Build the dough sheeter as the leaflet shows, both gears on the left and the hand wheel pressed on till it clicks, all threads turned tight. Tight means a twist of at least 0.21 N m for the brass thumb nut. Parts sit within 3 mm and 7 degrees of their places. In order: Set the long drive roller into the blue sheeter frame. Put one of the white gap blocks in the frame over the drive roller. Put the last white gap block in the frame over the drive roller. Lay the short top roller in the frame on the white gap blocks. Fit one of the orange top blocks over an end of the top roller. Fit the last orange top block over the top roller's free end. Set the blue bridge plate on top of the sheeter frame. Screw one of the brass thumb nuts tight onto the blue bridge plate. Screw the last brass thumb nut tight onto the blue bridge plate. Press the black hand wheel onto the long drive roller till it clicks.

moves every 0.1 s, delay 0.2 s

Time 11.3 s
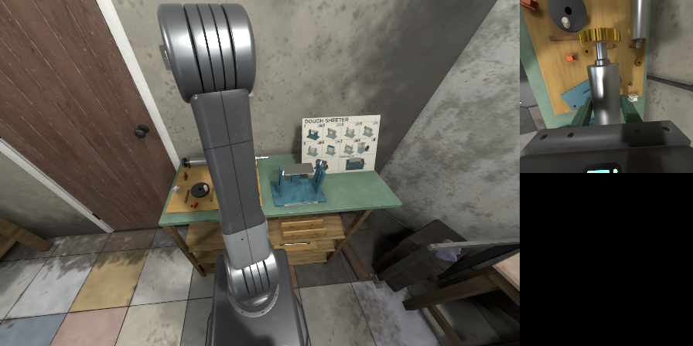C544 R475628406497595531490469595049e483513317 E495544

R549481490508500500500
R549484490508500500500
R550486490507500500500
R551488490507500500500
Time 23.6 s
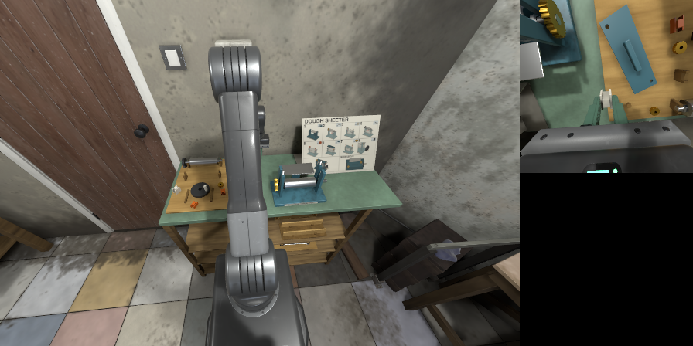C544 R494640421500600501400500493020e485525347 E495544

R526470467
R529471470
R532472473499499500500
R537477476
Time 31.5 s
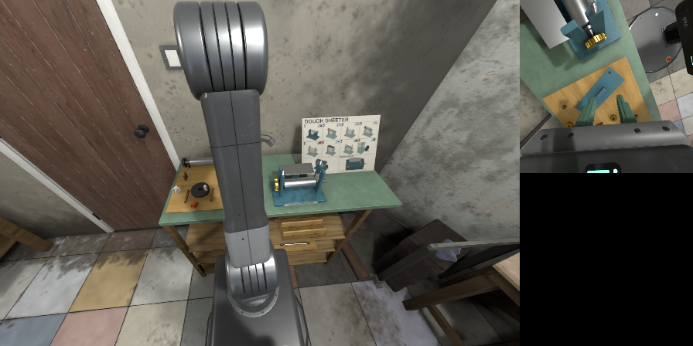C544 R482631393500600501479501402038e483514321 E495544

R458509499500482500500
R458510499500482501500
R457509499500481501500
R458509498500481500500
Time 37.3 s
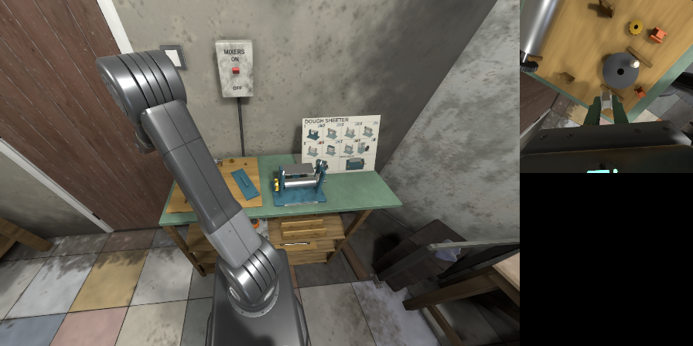C544 R413645392499600500566501425020e450526332 E495544

R530491499500518500500
R530491499500518500500
R531491499500518500500
R531491499500518500500
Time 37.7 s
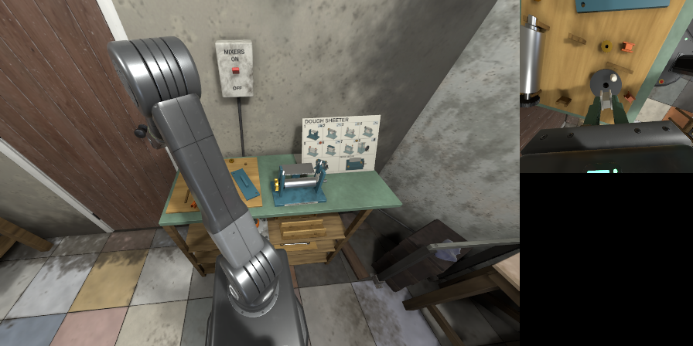C544 R426641391500600500544500410020e458521329 E495544

R531491499500518499500
R532490499500518499500
R532491499500518500500
R531490499500518500500
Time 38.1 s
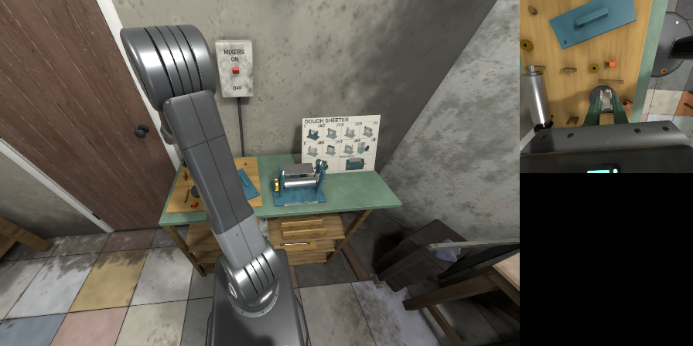C544 R440637391500600500517500401020e466518326 E495544

R531491499500518500500
R532491499500518500500
R532491498500518499500
R531490499500518499500
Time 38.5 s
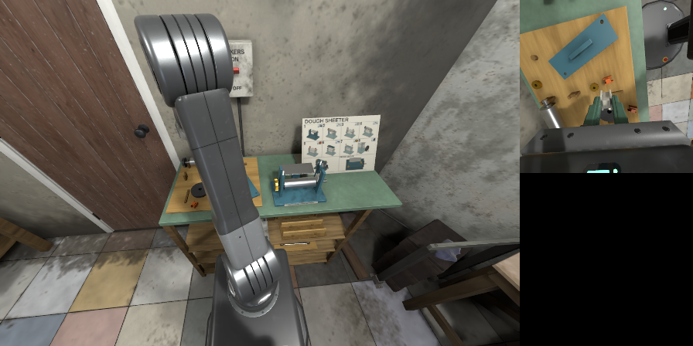C544 R454634391499600500489500401020e473515323 E495544

R531491499500518500500
R532491499500518500500
R532491499500518499500
R531491499500518499500
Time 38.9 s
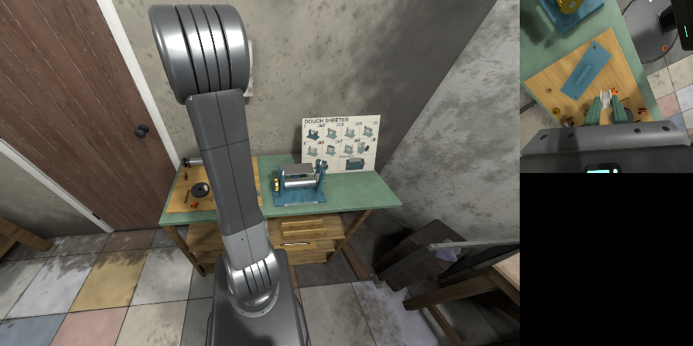C544 R467630391500600500462500407020e479513319 E495544

R531491499500518500500
R531490499500518500500
R531490499500518500500
R530491499500518499500
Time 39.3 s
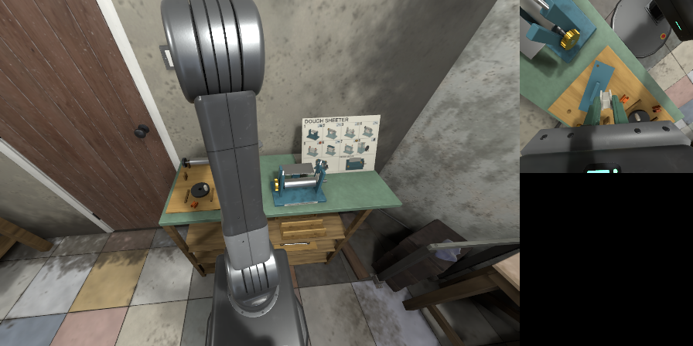C544 R481626391500600500438500422020e484512316 E495544

R530492499500518499500
R530491499500518500500
R530491499500518500500
R531491499500518499500
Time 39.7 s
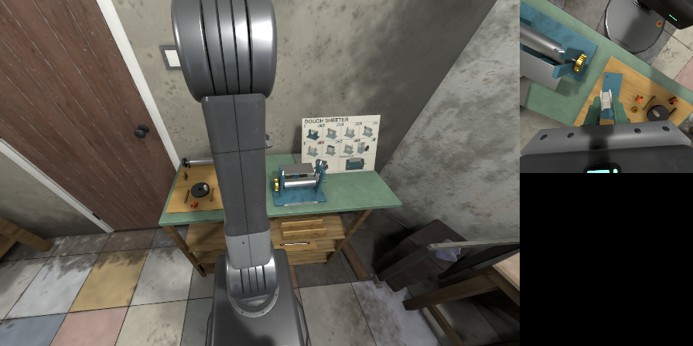C544 R494622391500600500419500442020e488512314 E495544

R532491499499517499500
R531492499500517500500
R529493499500517500500
R526495499500516499500
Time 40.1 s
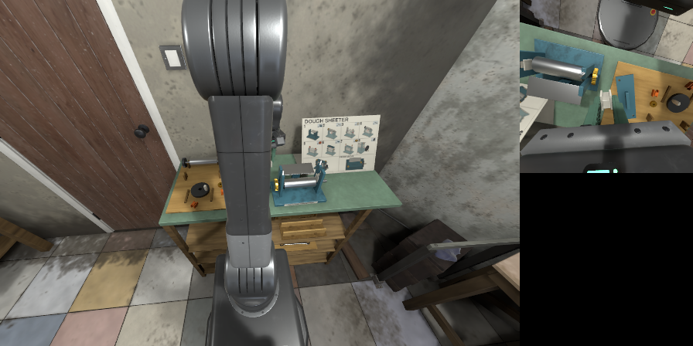C544 R508618390500600500406499466020e491511313 E495544

R523498499500513499500
R518500499500510500500
R512500499500507500500
R506500500500504500500
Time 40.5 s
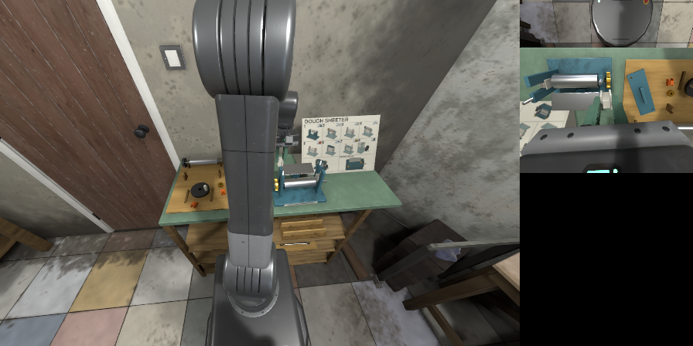C544 R518617390500600500401500486020e493512314 E495544

hold
hold
hold
hold
hold
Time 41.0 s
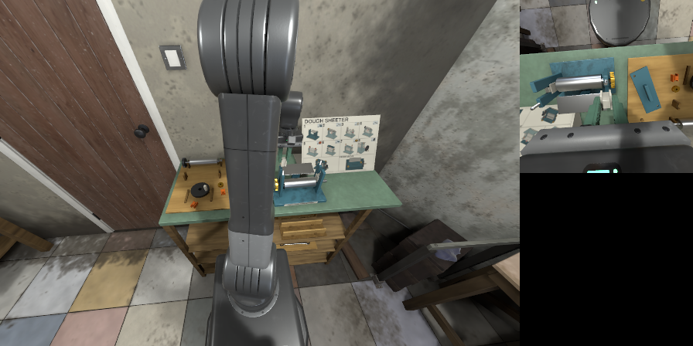C544 R520617390500600500401500489020e494512315 E495544

R498500499
hold
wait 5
R500507499
R500514499501500501500
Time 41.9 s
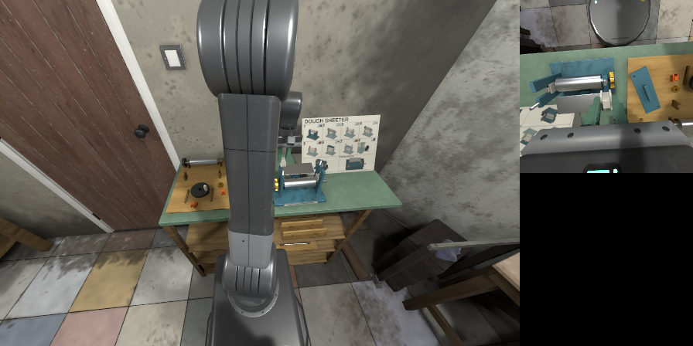C544 R520617390500600500401500489020e494512315 E495544

R500517499501500502500
R500515499
R500513499
R499512499
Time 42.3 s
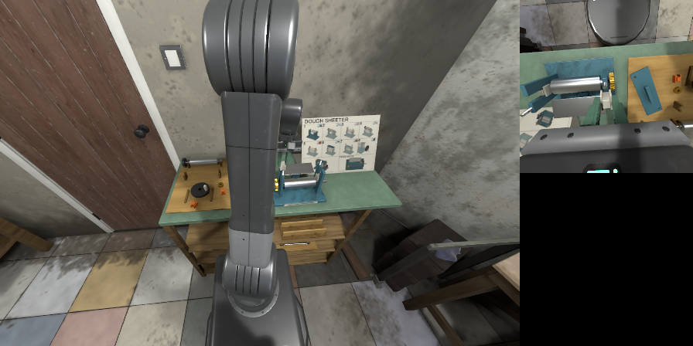C544 R520624390498600500401498489020e494513318 E495544

R500515499
R500519499
R500525499
R499529499
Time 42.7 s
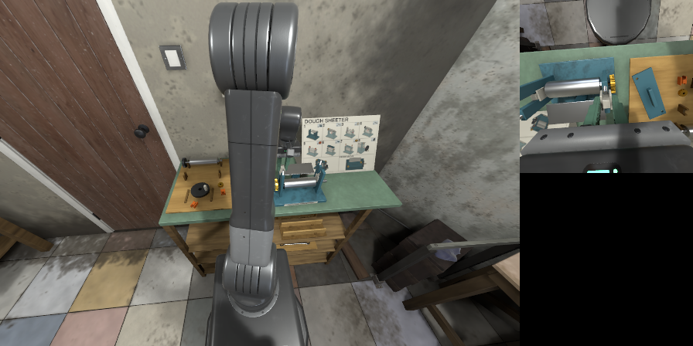C544 R520631390498600500401498489020e495514323 E495544

R500526499
R500520499
R500514499
R499510499
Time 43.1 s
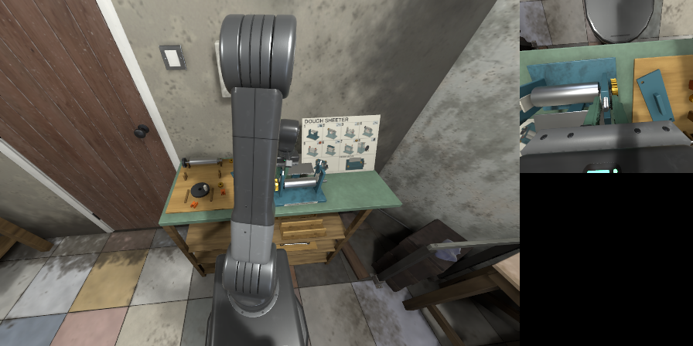C544 R520642390498600500401498489020e496517331 E495544

R499505499
hold
hold
R500499499500500501510
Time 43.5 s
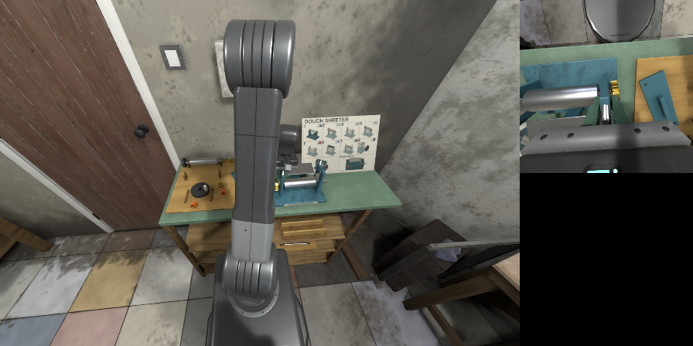C544 R520645390498600500401498489020e496518333 E495544

hold
hold
hold
R500498499
R500491499
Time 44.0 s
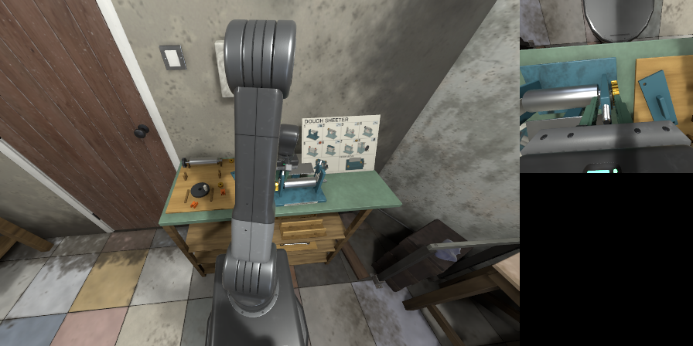C544 R520645390497600500401497489030e497518333 E495544

R500482500
R500469499
R498458500
R494456502500499500500
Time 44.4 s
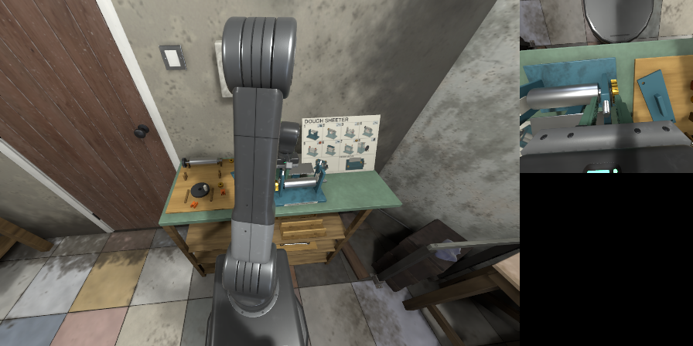C544 R520637390497600500401497489030e496515327 E495544

R488462506500497500500
R478480511500491499500
R469498515500484499500
R463507519500481500500
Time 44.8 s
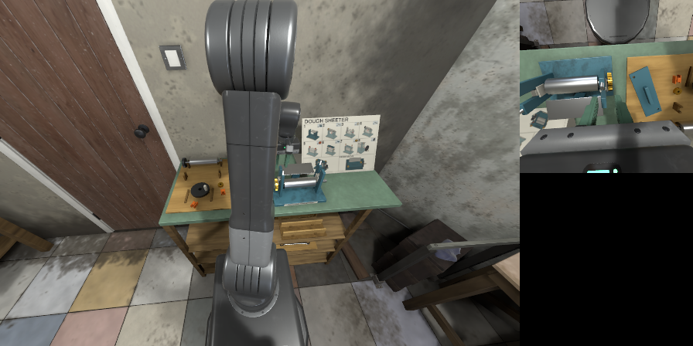C544 R514622393498600501402498483030e493513319 E495544

R461508521500482500500
R461508521500482500500
R460508521500481500500
R460508521500481500500
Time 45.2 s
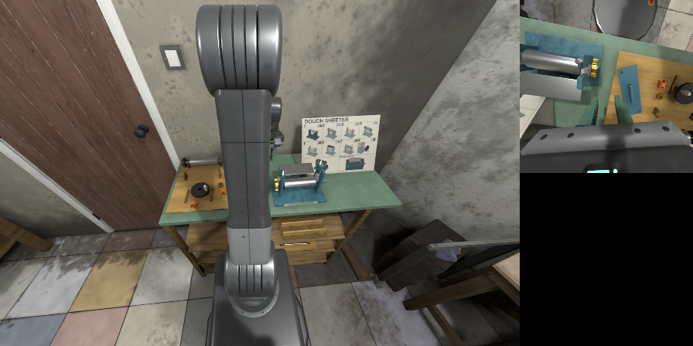C544 R500625401498600500409498459030e488515326 E495544

R461508520500482500540
R461508520501482501500
R461508520501482501500
R461507520501482500500
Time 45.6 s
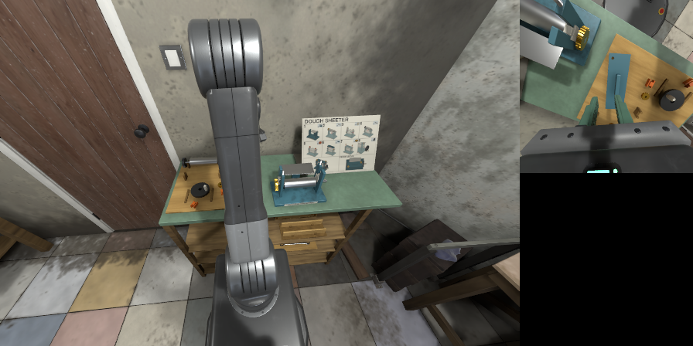C544 R482629410499600499424499435030e481519335 E495544

R460507521500481500500
R460508521500481500500
R461508521501482500500
R461507520501482500500
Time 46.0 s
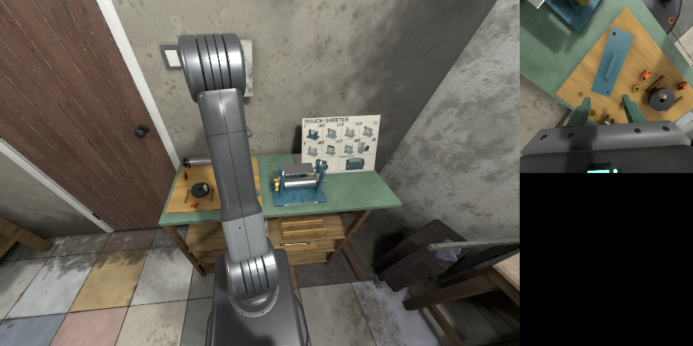C544 R465633420500600498446498416070e472525344 E495544

R461507520501482501500
R461508521500482501500
R461508521500482500500
R462507520501482500500
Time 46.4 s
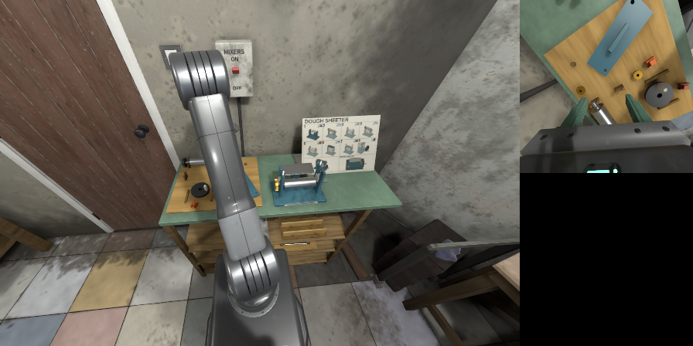C544 R447636429500600499471499404070e463533352 E495544

R464506518501482501500
R469506516501485501500
R475505513501488500500
R482503509501492500500
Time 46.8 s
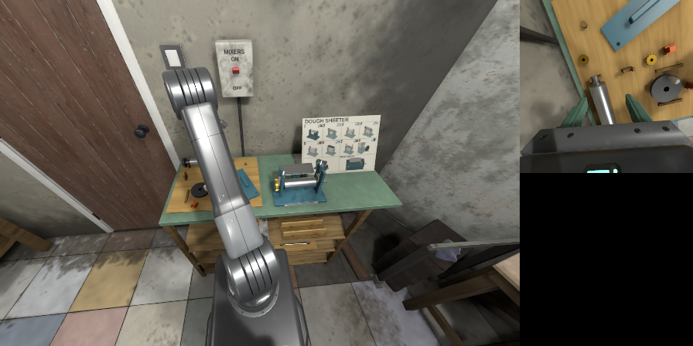C544 R431640438500600499498499400070e454542359 E495544

R489501505500495501500
R496500502500497501500
hold
hold
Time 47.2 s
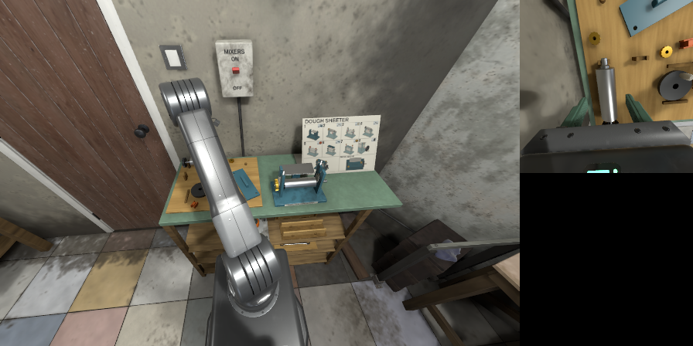C545 R424641442500600500510500400070e451546361 E495544

hold
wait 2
R503499499
hold
hold
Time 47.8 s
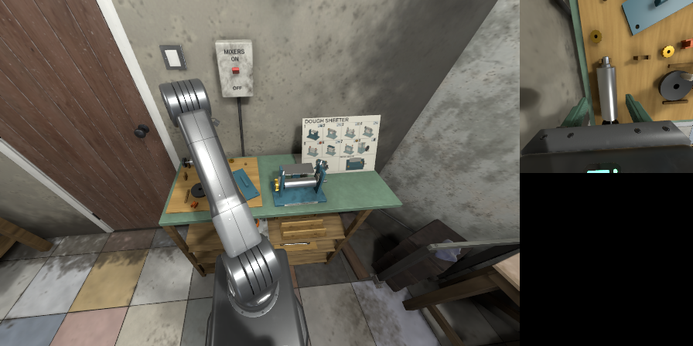C545 R424641442500600500510500401070e451545361 E495544

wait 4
R497505499
R493512498
R488520496500501500500
R485524496
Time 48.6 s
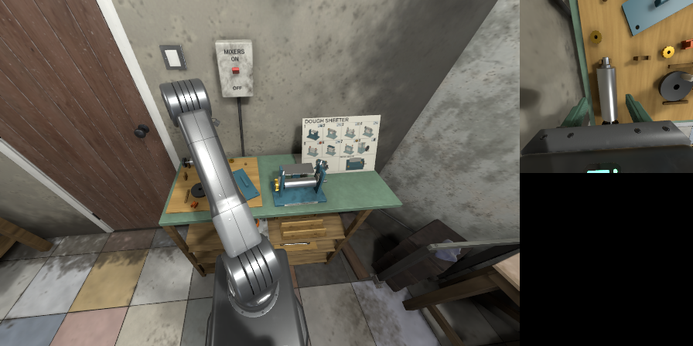C544 R423643442500600500510500401070e450547362 E495544

R487525496
R491523497
R496522498500501500500
R499520499
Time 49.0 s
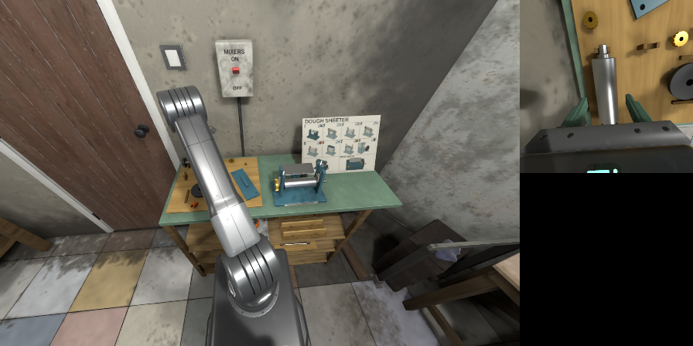C545 R417654440500600500509500400070e445552364 E495544

R501516499
R501510499
R501504499
R501501499
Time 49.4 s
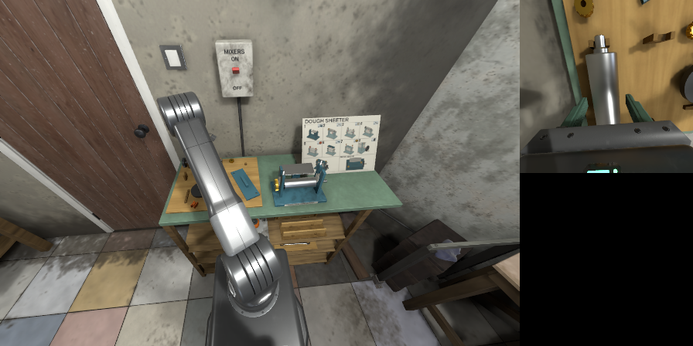C545 R416662440500600500508500400070e444556366 E495544

hold
hold
R501499499500500500460
R501499499500500500460
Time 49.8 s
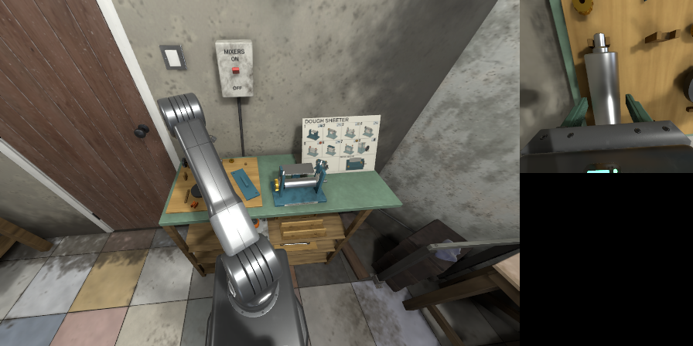C545 R416663440500600500508500400070e444556366 E495544

R501499499500500500460
hold
R501499500500500500460
R501499499500500500490
R501499499501500500490
R501499499501500500490
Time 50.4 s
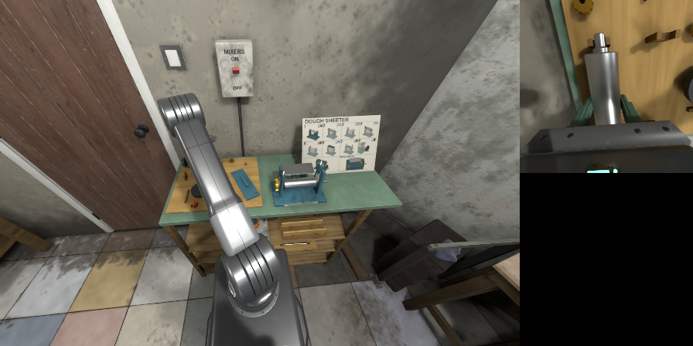C544 R416663440500600499508499400049e444556366 E495544

hold
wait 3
R501490499
R501480499
R504464498
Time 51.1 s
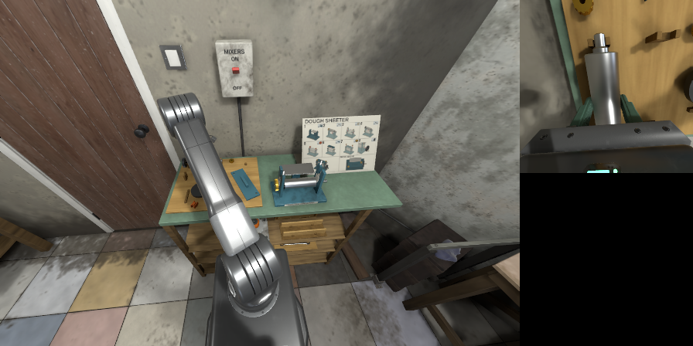C545 R416663440501600500508500400049e444555365 E495544

R510456496500500501500
R525459490
R539470485
R548478482500500500500
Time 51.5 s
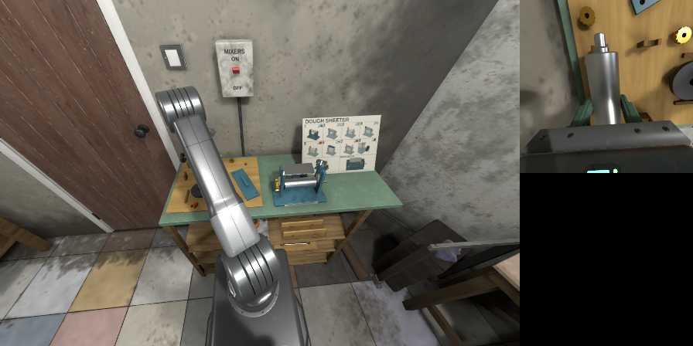C545 R419649439500600500509500400049e449546360 E495544

R549482481
R549483480
R549483481500499500500
R550483481
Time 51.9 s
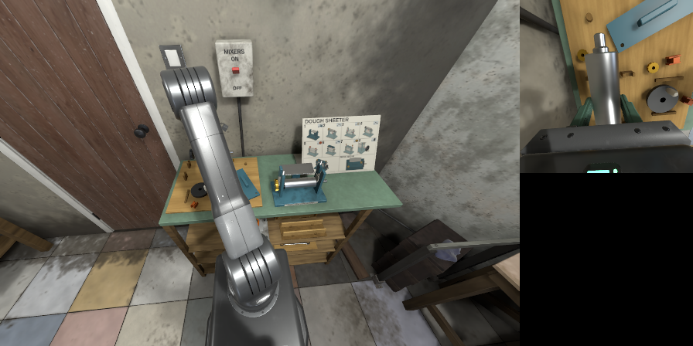C545 R439641431500600500509500400049e461534352 E495544

R550483481
R549483480
R549483480
R549484481
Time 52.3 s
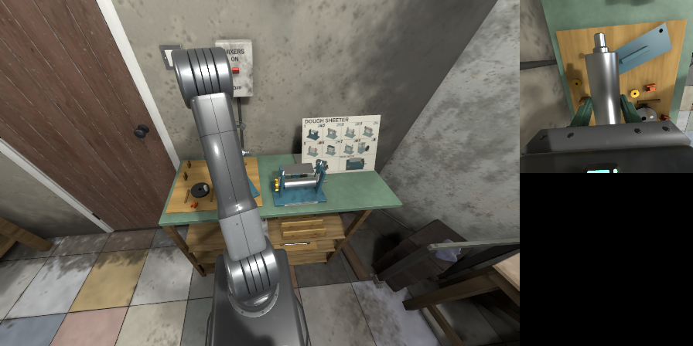C545 R461635423500600500510500400049e473525344 E495544

R549484481
R549483481
R549483481500499499500
R549483481
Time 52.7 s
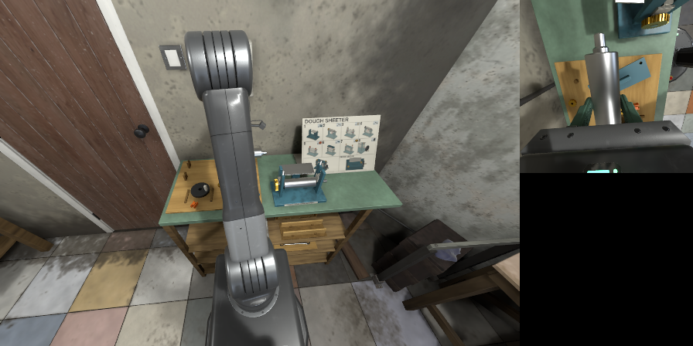C545 R482629415500600500510500400049e483519336 E495544

R549484481
R549485481
R549486481
R550485481
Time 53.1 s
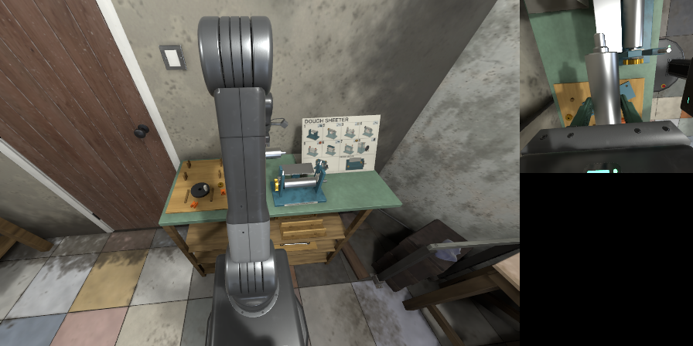C544 R504623407500600500511500401049e490516328 E495544

R550486481
R548488481
R546491482
R538498485
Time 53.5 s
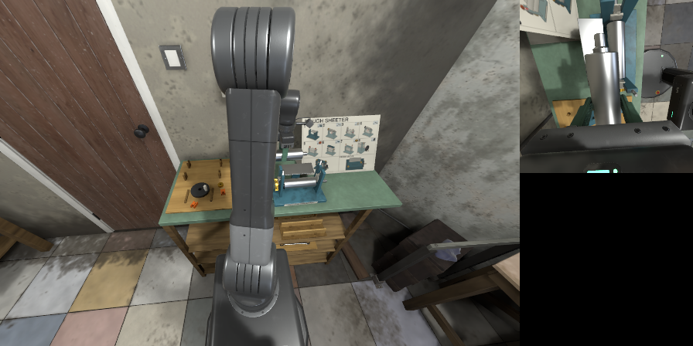C544 R525618398500600500511500401049e497514322 E495544

R527506489
R514510494
R504509498
R499504500
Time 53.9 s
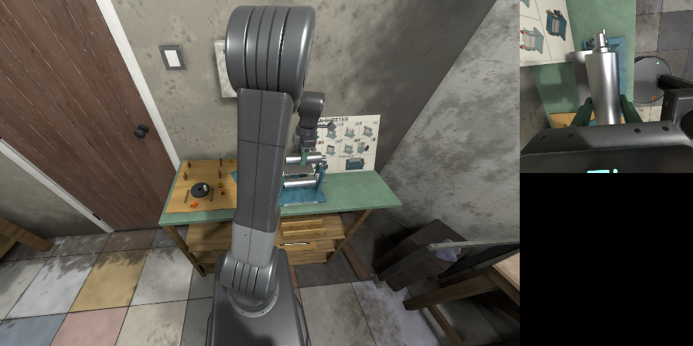C544 R540620393500600500511500401049e501515323 E495544

hold
R499497499
hold
hold
